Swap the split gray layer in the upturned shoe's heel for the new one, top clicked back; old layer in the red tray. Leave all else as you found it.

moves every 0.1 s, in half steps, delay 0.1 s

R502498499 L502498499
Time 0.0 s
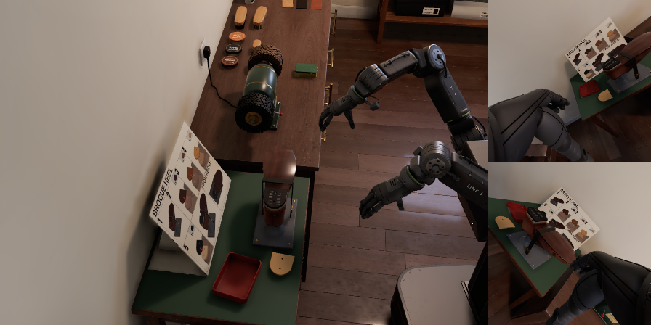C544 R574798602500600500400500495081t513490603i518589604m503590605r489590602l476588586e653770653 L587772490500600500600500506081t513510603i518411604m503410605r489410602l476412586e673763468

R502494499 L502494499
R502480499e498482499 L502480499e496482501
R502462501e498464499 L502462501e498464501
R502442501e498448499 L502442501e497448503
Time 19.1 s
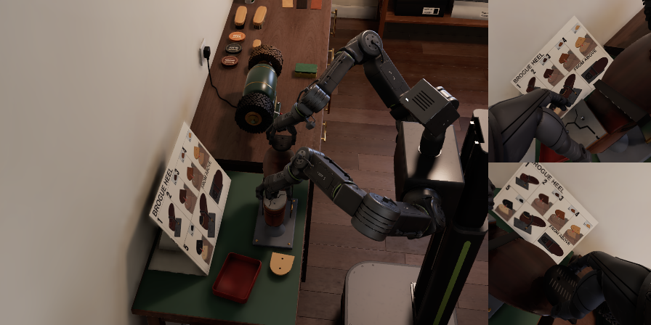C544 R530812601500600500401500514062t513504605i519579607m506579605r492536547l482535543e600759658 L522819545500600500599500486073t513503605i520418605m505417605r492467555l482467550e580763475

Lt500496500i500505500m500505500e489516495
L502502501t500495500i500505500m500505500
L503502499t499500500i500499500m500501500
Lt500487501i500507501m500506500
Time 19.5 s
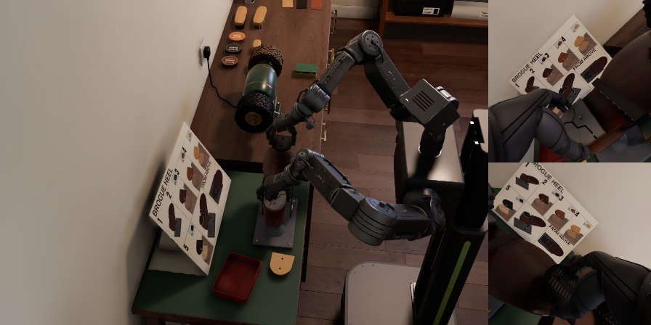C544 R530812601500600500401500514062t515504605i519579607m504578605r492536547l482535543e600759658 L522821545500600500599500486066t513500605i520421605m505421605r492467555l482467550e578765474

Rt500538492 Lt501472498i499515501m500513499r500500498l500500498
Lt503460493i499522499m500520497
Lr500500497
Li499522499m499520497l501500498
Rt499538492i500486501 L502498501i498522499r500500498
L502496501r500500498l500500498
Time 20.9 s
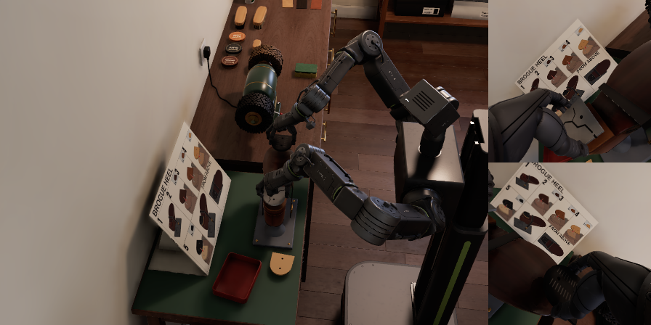C544 R530812601500600500401500514062t513504605i520579607m504578605r492536547l482535543e600759658 L521814544500600500599500487062t513497605i520422605m504422605r492466548l482466544e580764473

L456498394500476500500
L448510384498474499500m501519497r499499499l500499499
L444528387497472501500
L442548397497470501500
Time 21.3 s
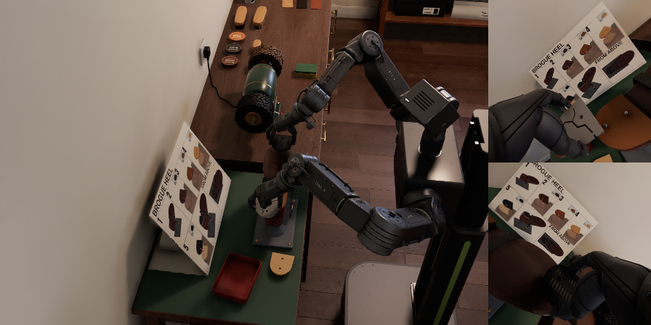C544 R530812601500600500401500514062t513504605i520579607m504578605r492536547l482535543e600759658 L514813528500600500600500499062t513497605i520422605m505422605r492466548l482466544e584767466

L441570409499470502500
L441588425500470500500r500499500
L443600434500472500500
L445606441499472502500
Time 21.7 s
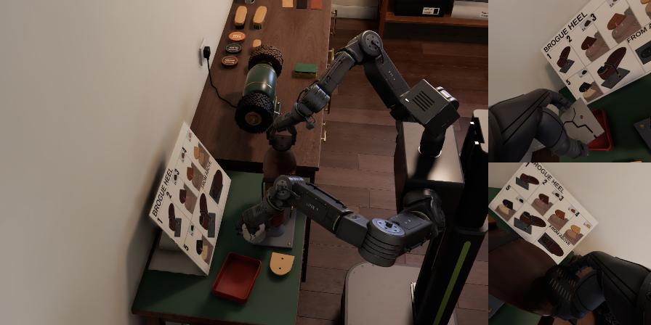C544 R530812601500600500401500514062t513504605i520579607m504578605r492536547l482535543e600759658 L504823512500600500599500515062t513497605i520422605m506422605r491465547l482465543e583772463

L449604447499474502500
L456596455499478502500
L466580468499482502500
L482560481
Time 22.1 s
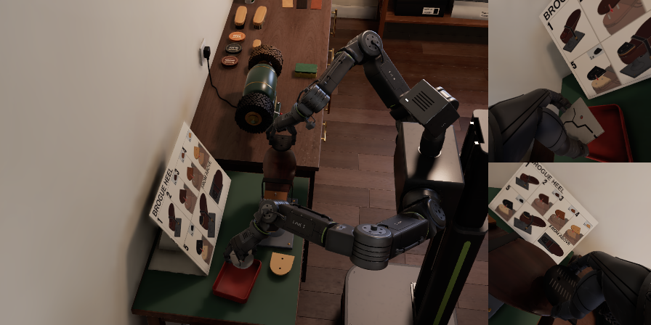C544 R530812601500600500401500514062t513504605i520579607m504578605r492536547l482535543e600759658 L495839503500600500595500530062t513497605i520422605m506422605r491464547l482465543e577778465

L492538492
L500520500
hold
hold
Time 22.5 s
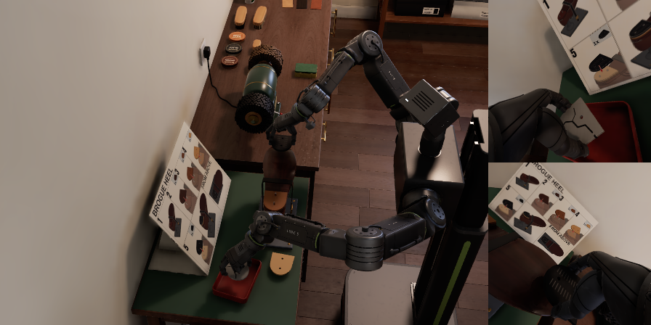C544 R530812601500600500401500514062t513504605i520579607m504578605r492536547l482535543e600759658 L493848500500600500594500534062t513497605i520422605m506422605r491464547l482465543e574781466

hold
hold
L502506501
L502516501
L502536501
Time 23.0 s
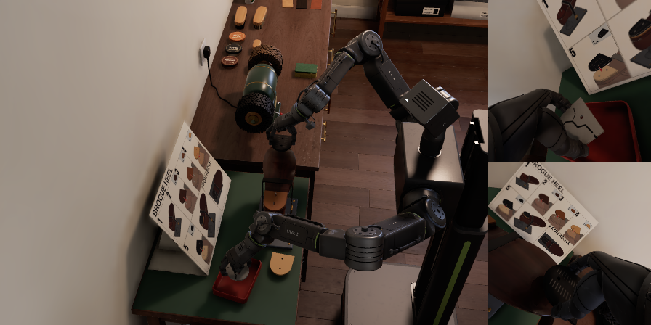C544 R530812601500600500401500514062t513504605i520579607m504578605r492536547l482535543e600759658 L493848501499600500594501534062t513497605i520422605m506422605r491464547l482465543e574781466

L502548501e483526504
L502552501
L503548499
L504538500500500500500
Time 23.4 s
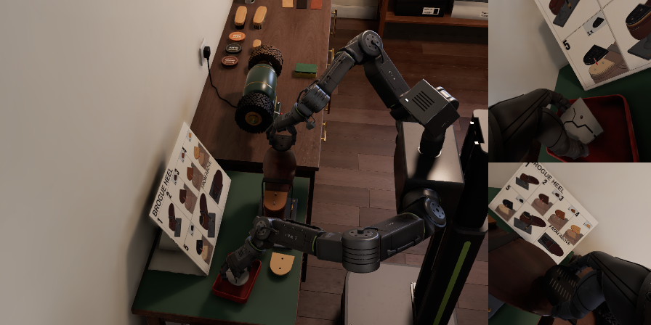C544 R530812601500600500401500514062t513504605i520579607m504578605r492536547l482535543e600759658 L493855501500600500594500534062t513497605i520422605m506422605r491464547l482465543e572784466

L504528502t502471496i499516500m499515498
L504520502t501490500i500506500m500505500
Lt500501500i500499500m500499500
Ri498486501m501477496 L502504501t500501500i500498500
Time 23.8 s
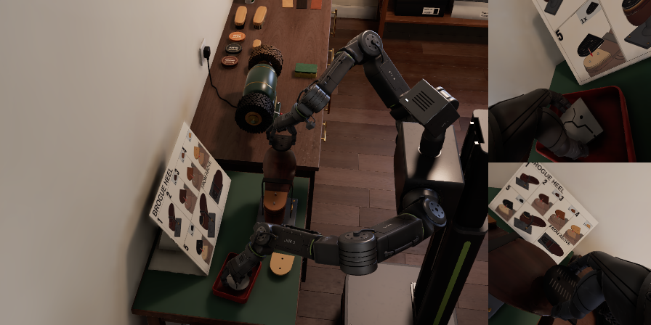C544 R530812601500600500401500514062t513504605i520579607m504578605r492536547l482535543e600759658 L493861501500600500594500534063t513498605i520422605m505422605r491464547l482465543e571786467

Lt500501500i500498500m500498500
Lt500501500i500498500m500498500
Lt500505500i500495500m500494500r500500501l500500501
Lt500506500r500501504l501502502
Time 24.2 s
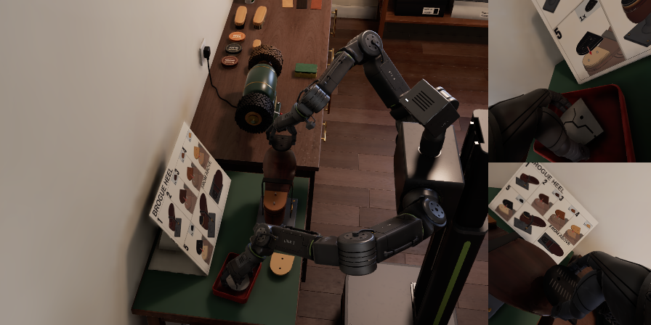C544 R530812601500600500401500514062t512504605i519579607m505578605r492536547l482535543e600759658 L493862501500600500594500534068t513500605i520419605m505420605r491464547l482465543e571787467

Lm500497500r500501503l500502504
Lm500499500r500501505l500501503
L502492501r500501504l500500502
L502480501r500501504
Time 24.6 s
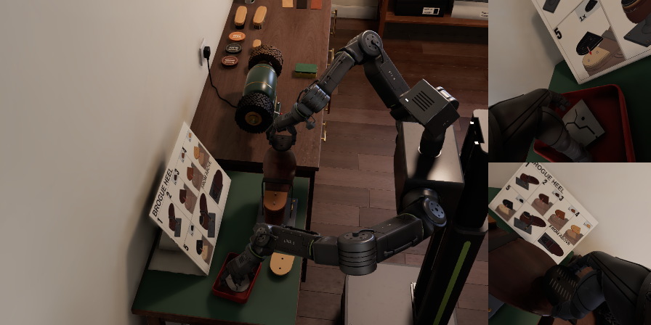C544 R530812601500600500401500514062t512504605i519579607m505578605r492536547l482535543e600759658 L493862501500600500594500534079t513506604i520415605m505415605r492466551l482467546e571787467

L504460502r500500502l500500501
L510438502500504500500r500500502l500500501
L522434505500510500500t500502499i500498500m500498500l500500501
L540446508500520500500l501500501
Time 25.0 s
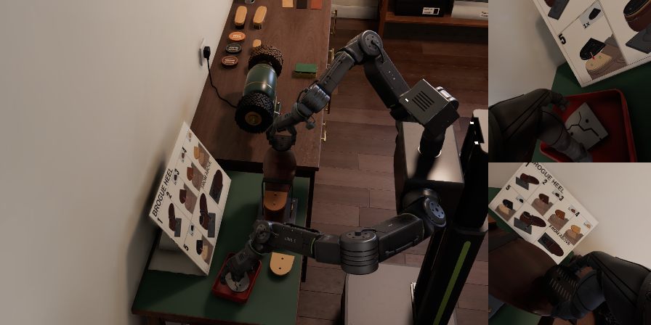C544 R530812601500600500401500514062t512504605i519579607m505578605r492536547l482535543e600759658 L493857501500600500594500534079t513506605i520415605m505415605r492466555l482467547e572785466

L559466515500530500500l501500501
L577484518500538500500t500501500l500500501
L587494520500544500500l500500501
L593500522500548500500l500500501
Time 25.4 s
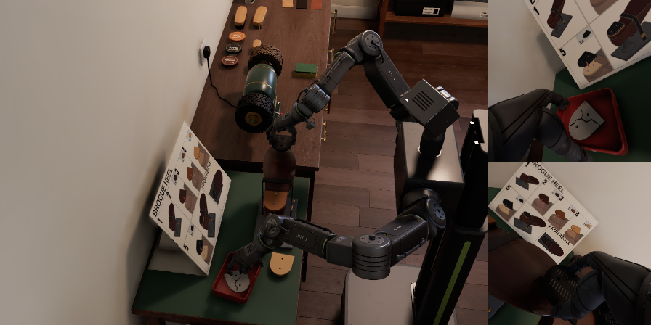C544 R530812601500600500401500514062t512504605i519579607m505578605r492536547l482535543e600759658 L501850502499600500598501520081t513508604i520413605m505413605r492466556l482467549e579783460

L593502522501548498500
L591504522501548498500
L581506520501542498500e552542455
L567508516501536498500
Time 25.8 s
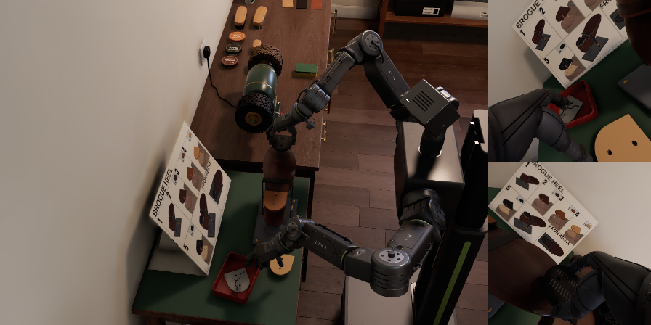C544 R530812601500600500401500514062t512504605i519579607m505578605r492536547l482535543e600759658 L515850506499600500600501494081t513508604i520413605m505413605r492466556l482467549e589787451

L549512512500524500500
L530518506500514500500
L515520504
L508514501499504497500
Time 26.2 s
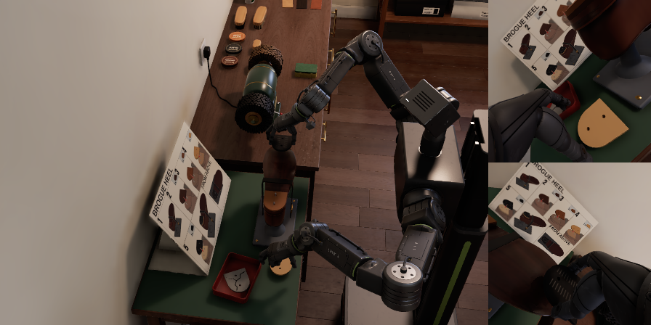C544 R530812601500600500401500514062t512504605i519579607m505578605r492536547l482535543e600759658 L524852508499600500598501478081t513508604i520413605m505413605r492466556l482467550e595793446

L504506502
hold
hold
hold
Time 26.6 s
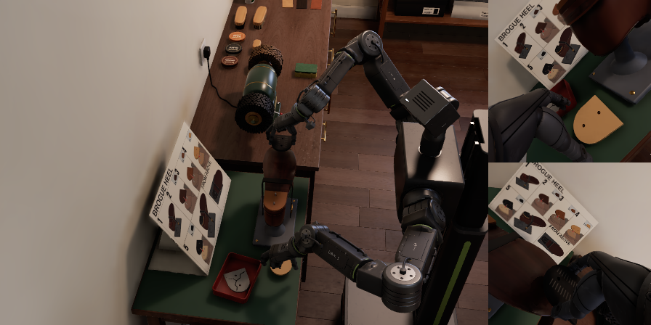C544 R530812601500600500401500514062t512504605i519579607m505578605r492536547l482535543e600759658 L525854508500600500597500476081t513508604i520413605m505413605r492466556l482467550e595793446

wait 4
L503502508
Rt503538492i499486501 L505506518
L507514529
L509520534
L509524530
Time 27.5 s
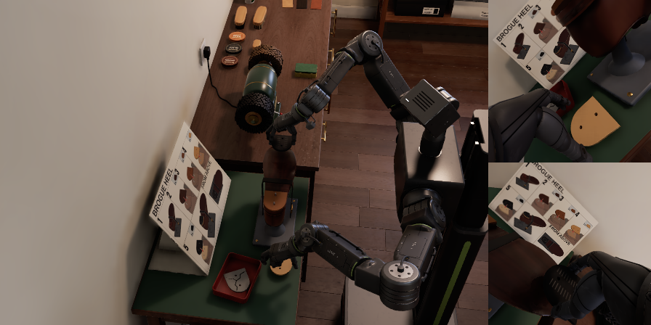C544 R530812601500600500401500514062t513504605i519579607m505578605r492536547l482535543e600759658 L525855510500600500597500476081t513508604i520413605m505413605r492466556l482467550e593792447

L508524523t500496500i500503500m500503500
L506520511t500493500i500505500m500505500
L504516506t500494500i500505500m500505500
L502510501501500503500t500494500i500505500m500505500
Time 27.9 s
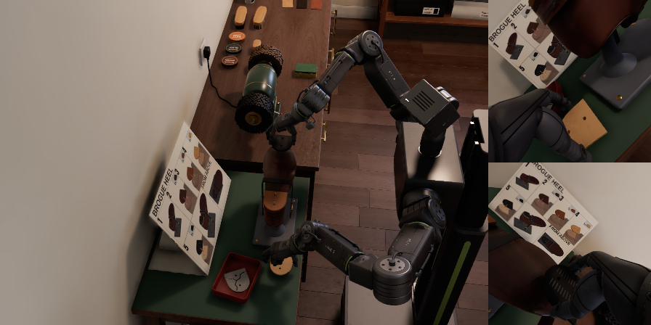C544 R530812601500600500401500514062t513504605i519579607m505578605r492536547l482535543e600759658 L526859514500600500597499476076t513505604i520416605m505416605r492466556l482467550e590791449

L502506501t500494500i500506500m500505500
Lt500494500m500505500
Lt500499500i500501500m500505500
L502500501t500491501i499504501m500503500
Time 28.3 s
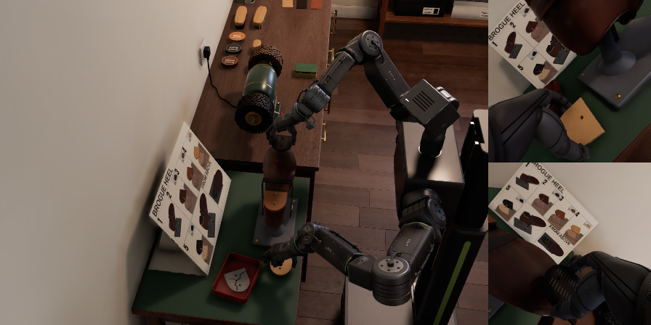C544 R530812601500600500401500514062t513504605i519579607m505578605r492536547l482535543e600759658 L526861514499600500597501476066t513499604i520421605m505421605r492466556l482467550e589791449

Lt501476499i499512501m500510499r500500498l500500499
Lt502462494i499519500m500516498l500500498
Lt503459492i499521499m500519497r500500497l501500498
Li499522499m499520497l501499498
Li498522499r500500498l501499498
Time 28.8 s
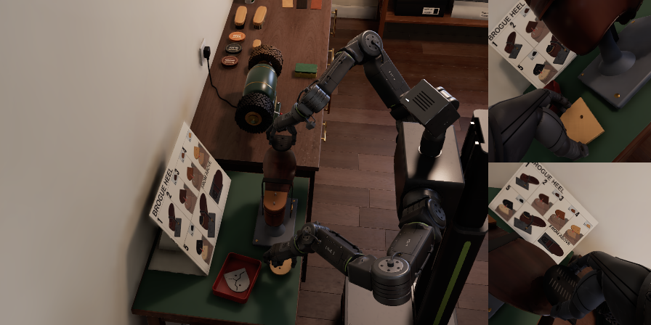C544 R530812601500600500401500514062t513504605i519579607m505578605r492536547l482535543e600759658 L526861514499600500597501476062t512497605i520422605m506422605r492466553l482467548e589791449

L502494501r500500498
L502486501t503460491r500500498l500500498
L502468501
L502448501r500500498l500500498
L503418503
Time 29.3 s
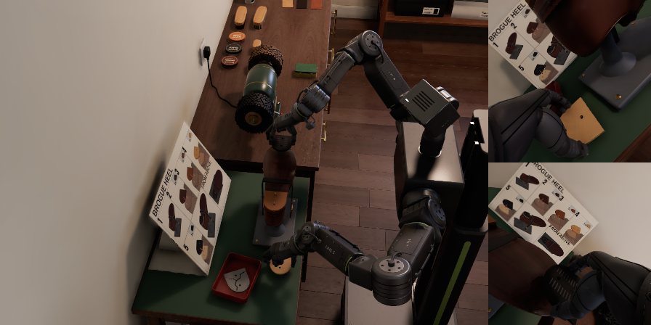C544 R530812601500600500401500514062t513504605i519579607m505578605r492536547l482535543e600759658 L526859514499600500597500476062t513497605i520422605m505422605r492466551l482466545e590791449

L503392503
Rt501538492 L502374505500498500500r500499498l500499499e522466501
L502364505e517462505
L501364509e512456512
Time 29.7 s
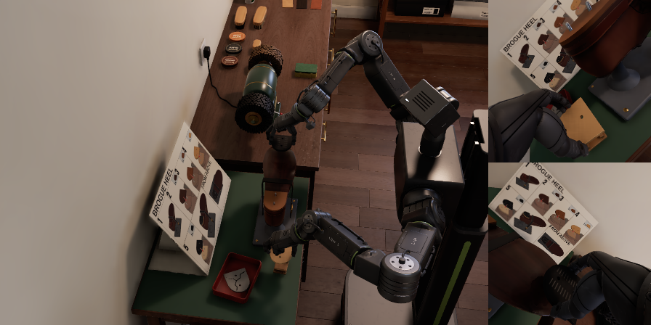C544 R530812601500600500401500514062t513504605i519579607m505578605r492536547l482535543e600759658 L526844514499600500597501477062t513497605i520422605m505422605r492466549l482466544e594786448

L500366515498498499500e507446520
L498382530498496499500
L497402549500494500500
L492430579500492500500r500499499
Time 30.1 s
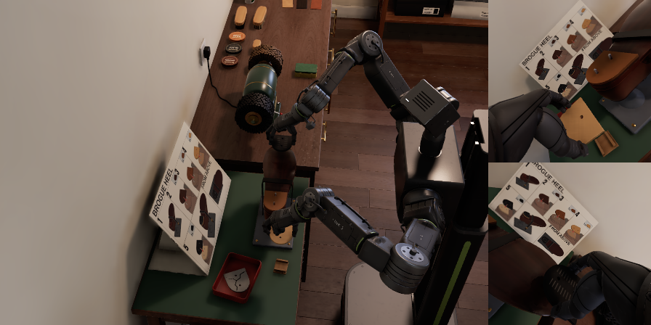C544 R530812601500600500401500514062t513504605i519579607m505578605r492536547l482535543e600759658 L526823516500600500598500478062t513497605i520422605m505422605r492466548l482465543e595779451

L487452606500492500500
L487474621500492500500
L487490621500492500500e444440600
L490502598e446470579
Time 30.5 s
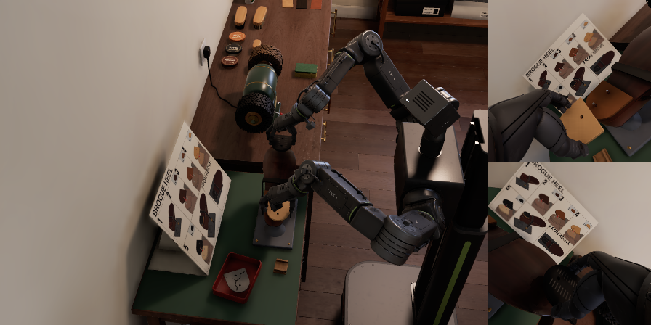C544 R530812601500600500401500514062t513504605i519579607m505578605r492536547l482535543e600759658 L524813531500600499598500482062t513497605i520422605m505422605r492465547l482465543e589765464

L493510573502496501500e450494555
L497520542e464508528
L500524520e477510512
L502520505e489508504
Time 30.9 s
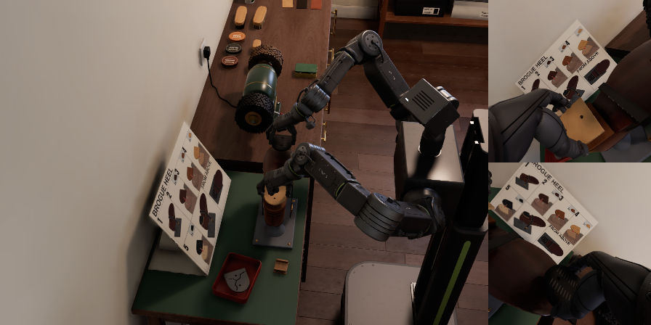C544 R530812601500600500401500514062t513504605i519579607m505578605r492536547l482535543e600759658 L522814545500600499599500485062t513497605i520422605m505422605r492465547l482465543e581762474

Le495506502
hold
hold
hold
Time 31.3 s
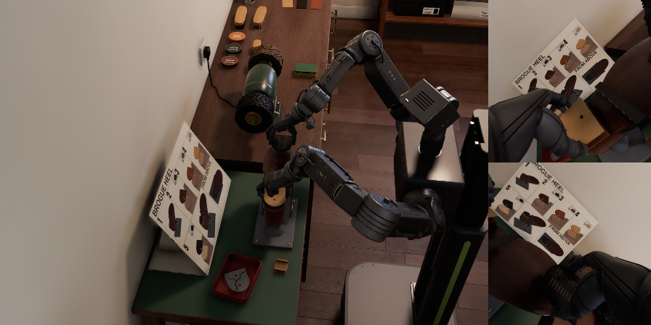C544 R530812601500600500401500514062t513504605i519579607m505578605r492536547l482535543e600759658 L522817545500600500599500485062t513497605i520422605m505422605r492465547l482465543e580763475

L502502501
L501504498
L501506498
L503506499
L503506499
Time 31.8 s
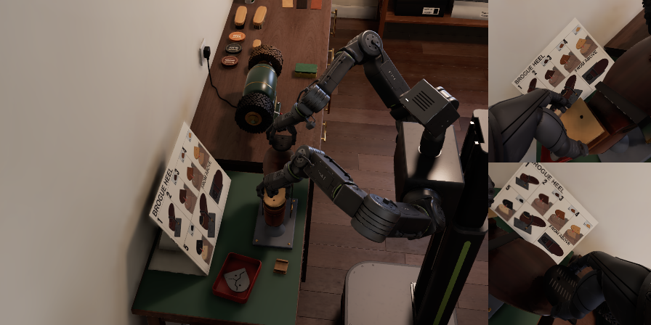C544 R530812601500600500401500514062t513504605i519579607m505578605r492536547l482535543e600759658 L522817545500600500599500485062t513497605i520422605m505422605r492465547l482465543e580763474

L502506501
L502504501
L502504501
Lt502460491m501520497r499499499
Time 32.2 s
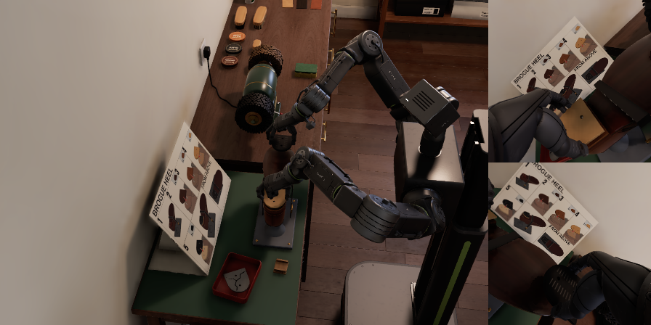C544 R530812601500600500401500514062t513504605i519579607m505578605r492536547l482535543e600759658 L522818545500600500599500485062t513497605i520422605m505422605r492465547l482465543e580763474

hold
hold
L502504501
L502508501t501469496i499517500m500515499
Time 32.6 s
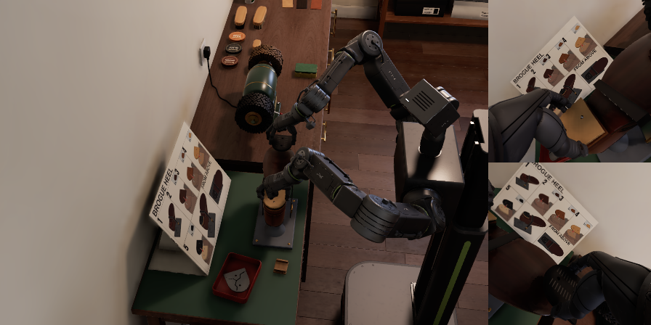C544 R530812601500600500401500514062t513504605i519579607m505578605r492536547l482535543e600759658 L522819545500600500599500485062t512497605i520422605m506422605r491464547l482465543e580763475

Ri500486501m499477497 L502510501t500489500i499506500m500505500
L503508499t500501500i500499500m500499500
Li500499500m500499500
Lt501501500i500498500m500498500
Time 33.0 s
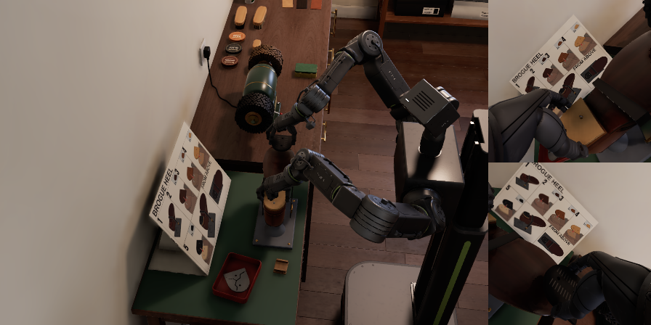C544 R530812601500600500401500514062t513504605i520579607m504579606r492536547l482535543e600759658 L522821545500600500599500485066t512499604i520421605m506421605r491464547l482465543e579764474

Lt500501500i500498500m500498500
Lt500506500i500494500m500495500r500501501l500500501
Lt500509499i500492499m500493500l500500502
Lt501506500i500496500m499495500r500500504l500502504
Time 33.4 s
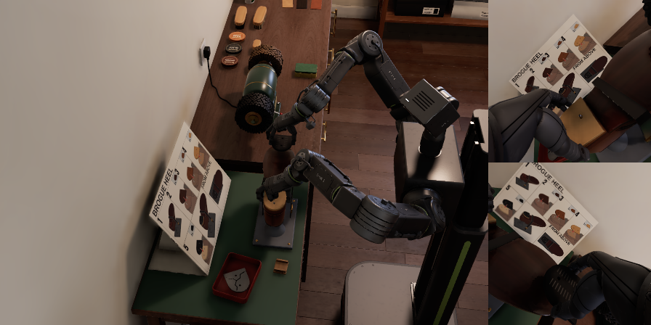C544 R530812601500600500401500514062t513504605i520579607m504579606r492536547l482535543e600759658 L522821545500600500599500485074t512503604i520415605m506417605r491465547l482465544e579764474

L502498501t501502500i499500500m499499500r500501503l500501502
L502492501i500503501r500501506l501502504
L502482501l501501503
R501498492 L501470492t500501500i500499500m500499500l501501503
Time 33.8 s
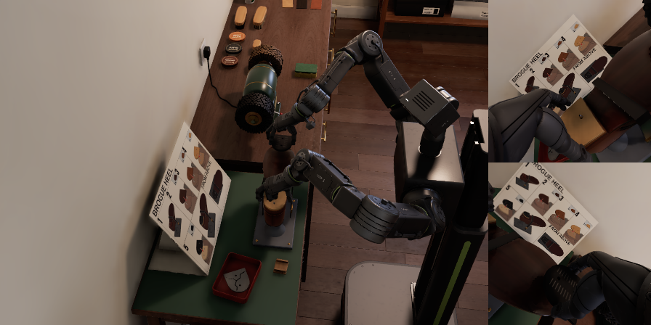C544 R530812601500600500401500514062t513504605i520579607m504579606r492536547l482535543e600759658 L522820545500600500599500485080t513507604i520414605m505414605r491466552l482467548e579764474

R500498480 L498462475r500500502
R496498455 L494462449l500500501
R490500422 L489468419
R486500392e454484410 L487474394
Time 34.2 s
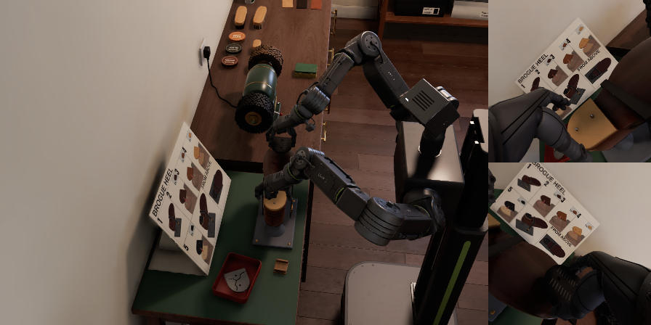C544 R529812597500600500401500514062t513504605i520579607m504579606r492536547l482535543e599758656 L521815541500600500599500485081t513508604i520413605m505413605r491466555l482467550e582763472

R484500371e450486389 L485476378e540548423
R484500360e450492378 L483476373e541554426
R483500358e452502375 L484476371e539554434
R482500359e457510373 L483476373e538552442
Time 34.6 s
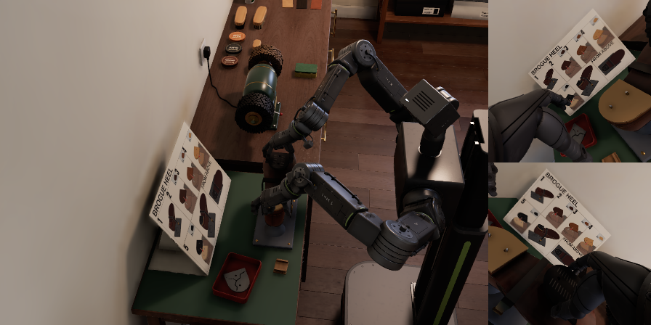C544 R526812577500600501401500514062t513504605i520579607m504579606r492536547l482535543e591756640 L518811521500600501599500485081t513508604i520413605m505413605r491466555l482467550e589770460

R481500361e461520372 L482476375e537548450
R483502373e459536389 L483476382e530544461
R487506390e454552409 L487478394
R491514420e457556438 L491482415
